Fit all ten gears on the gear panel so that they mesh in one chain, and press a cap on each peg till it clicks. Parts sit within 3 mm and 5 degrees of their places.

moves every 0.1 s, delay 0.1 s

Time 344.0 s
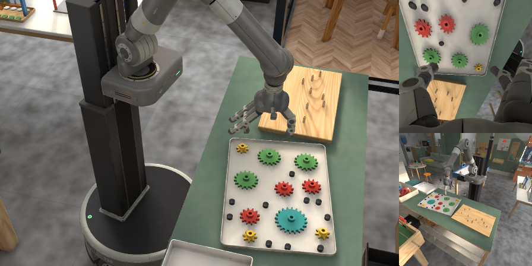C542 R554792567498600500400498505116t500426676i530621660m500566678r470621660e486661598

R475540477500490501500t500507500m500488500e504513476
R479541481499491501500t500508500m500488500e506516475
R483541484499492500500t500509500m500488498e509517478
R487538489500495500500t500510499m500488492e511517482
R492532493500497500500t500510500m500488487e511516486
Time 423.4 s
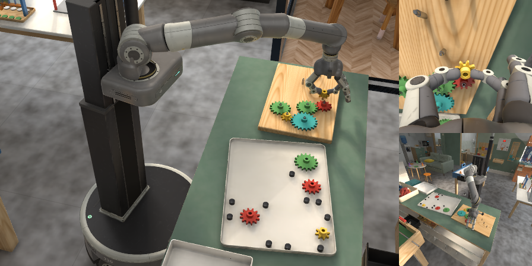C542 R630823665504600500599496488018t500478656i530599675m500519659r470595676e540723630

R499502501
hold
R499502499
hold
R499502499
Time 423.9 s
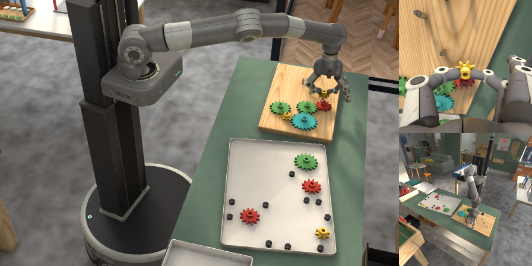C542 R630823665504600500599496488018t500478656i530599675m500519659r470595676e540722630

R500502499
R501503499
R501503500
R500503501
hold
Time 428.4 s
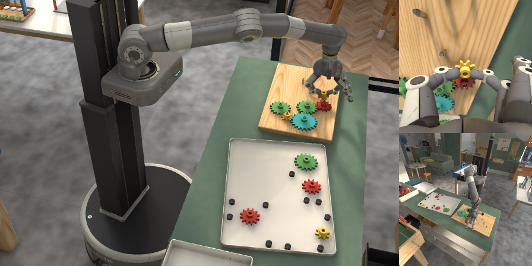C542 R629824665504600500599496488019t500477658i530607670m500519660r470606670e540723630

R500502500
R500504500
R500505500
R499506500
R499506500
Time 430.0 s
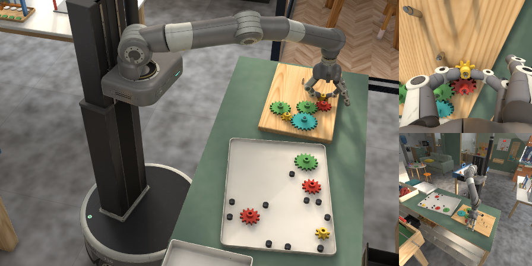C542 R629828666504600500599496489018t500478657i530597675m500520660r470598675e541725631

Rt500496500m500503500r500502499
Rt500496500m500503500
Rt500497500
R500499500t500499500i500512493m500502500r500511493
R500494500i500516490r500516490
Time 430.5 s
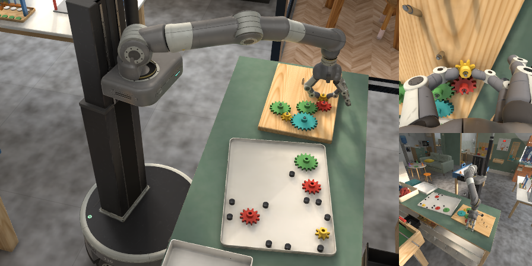C542 R629828665504600500599496488026t500474657i530600674m500523660r470601673e541725631

R499487500i500516490r500516489
R499478499t500500501i500514490r500513491
R498472495500502500500i500510492r500510493
R494472481500506500500i500507494
R488477466500510501500r500503497
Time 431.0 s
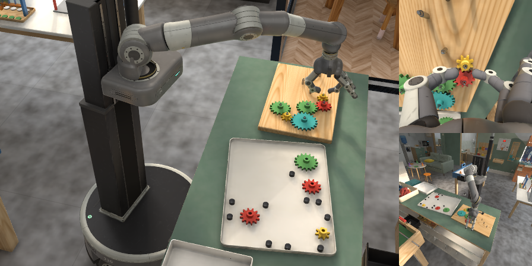C542 R629818664504600500599496486027t500474658i530621660m500524660r470623659e538715627

R485484455500513501500i500502498e489473466
R484490452500515500500r500503497e487476464
R484495452500515500500r500503497
R483498452500515501500
R484499452500515501500
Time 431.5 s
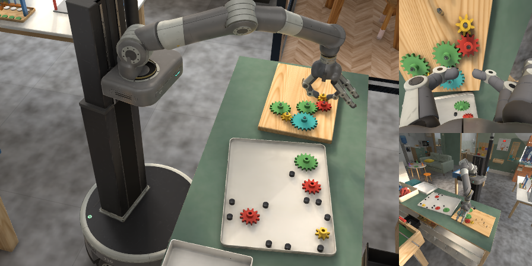C542 R620812639504600498592495461027t500474658i530624657m500524660r470621660e531702610

R484500452500515501500
R483500451500515501500r500503497
R483500451500515500500e485490473
R483500452500514500500
R483500452500514500500r500503497
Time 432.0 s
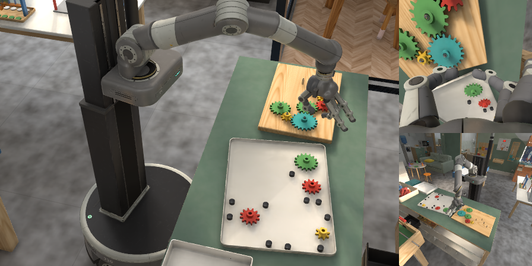C542 R611812612503600497577496436027t500474658i530624657m500524660r470620661e522695596

R484502452500515501500
R484504452500515501500r500503497
R484509454500514500500r500503497
R486512458500513500500r500503497
R489516466500510500500r500503497e495508483
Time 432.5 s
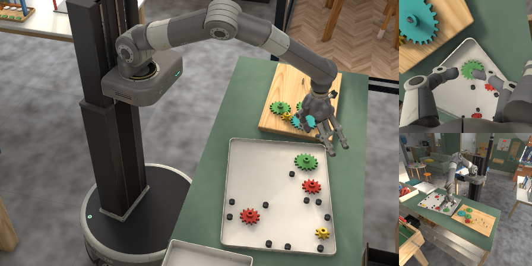C542 R602814586503600497556496418027t500474658i530624657m500524660r470617663e516694586

R492519476500507500500e498510486
R495519486500504500500r500505496e501510492
R497515494500502500500e503508496
R499509498499501500500e502505498
R500503499r500505496e501502500
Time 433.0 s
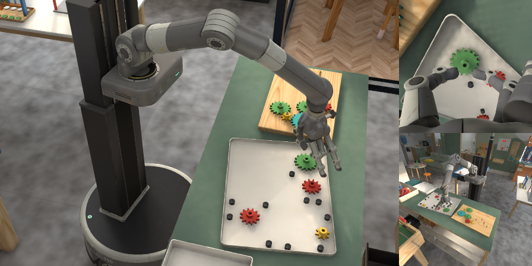C542 R598824577502600497548497412027t500474658i530624657m500524660r470620662e516698581

R500501500r500505496e501500501
hold
hold
hold
R499505500
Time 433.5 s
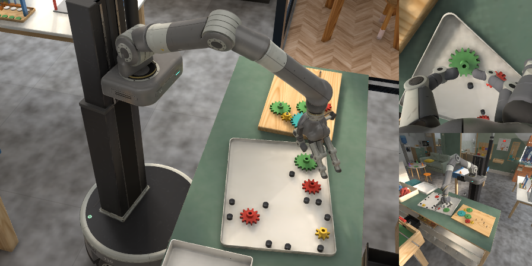C542 R599824577502600496548496412027t500474658i530624657m500524660r470624657e516698582

R500511500
R500515500
R500515500
R500512501
R500508501
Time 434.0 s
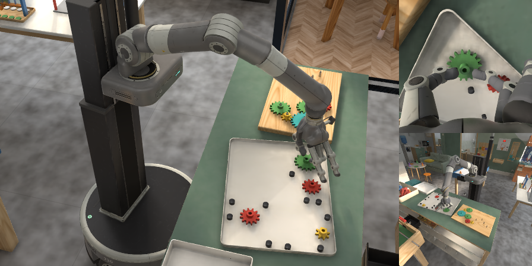C542 R599831577502600496548496412027t500474658i530624657m500524660r470625657e518702581

R500504500
hold
hold
R500500500t500504500m500495500
Rt500505500
R500501500m500495500
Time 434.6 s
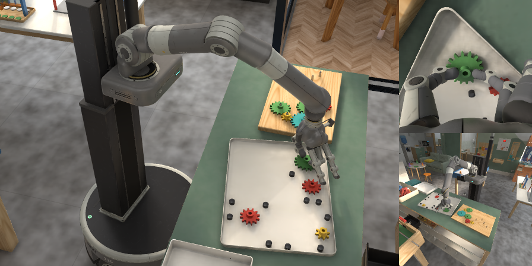C542 R599832577502600496548496412024t500475658i530624657m500522660r470625657e519703581

Rt500504500m500495500
R500501500t500500499i500499501m500497498r500499501
Rt500501498i500495504m500494497r500495504
Rt500503497i500493506m500492495r500493506
Ri500492506r500493506
R500499500t500504498i500492506m500493497r500492506
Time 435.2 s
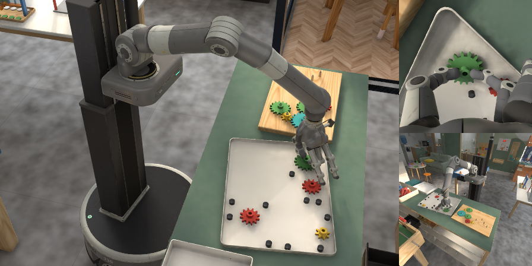C542 R599833577502600496548496412019t500477657i530619661m500519659r470620661e519703581

R500493500i500492506r500492506
R500486500i500492505r500492506
R500475501i500492505r500492505
R500467505500499500500i500492505r500492505
R504464518500495500500i500492505r500493504
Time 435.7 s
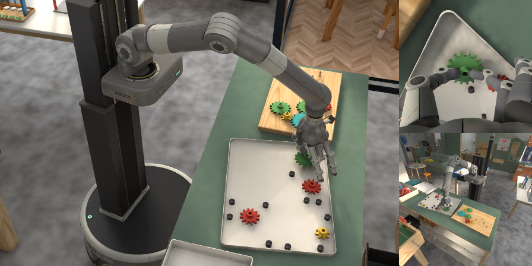C542 R599825577502600496548496412018t500477657i530608669m500519659r470608670e516697583

R506467533501492501500i500492504r500492504
R509476545500489501500i500491504e502489516
R510485550500487500500i500493504r500494503
R510492552500486500500r500494503
R510496553500486501500
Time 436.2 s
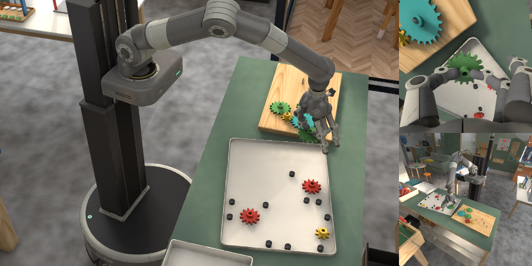C542 R603811598503600497564496423018t500477657i530596675m500519659r470599675e518691592

R511499554500486501500
R511500554500486500500
R510500553500487500500e513508521
R510499553501487500500
R511500553501486500500
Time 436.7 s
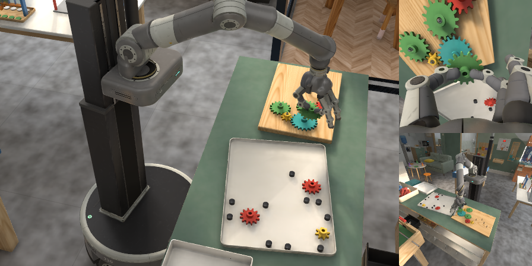C542 R609811628503600498582497442018t500477657i530595677m500519659r470595676e525694605

R511500554500486499500
R510501554500486499500
R510501553500486499500
R510503550500487500500e512518527
R509506548500488500500
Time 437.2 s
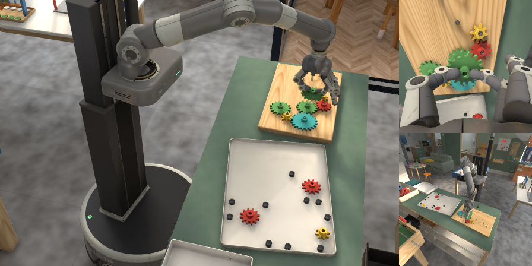C542 R615811658503600499594496466018t500477657i530595677m500519659r470595676e533702621

R508509540500490500500
R506511532501492499500
R504513520501495499500
R502512510500497499500
R501507504
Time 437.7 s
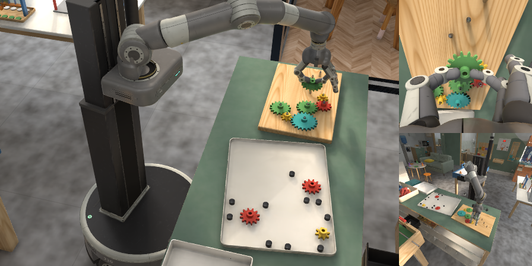C542 R618817675503600499598497481018t500477657i530595677m500519659r470595676e537711631

R500502501
R500500499
hold
hold
hold
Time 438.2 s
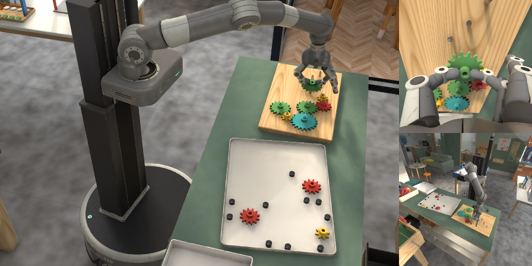C542 R619819676504600499598496481018t500477657i530595677m500519659r470595676e537711631

hold
R499502500500502500500
R499504500500503500500
R500505501500502500500
R500504500
R500505500
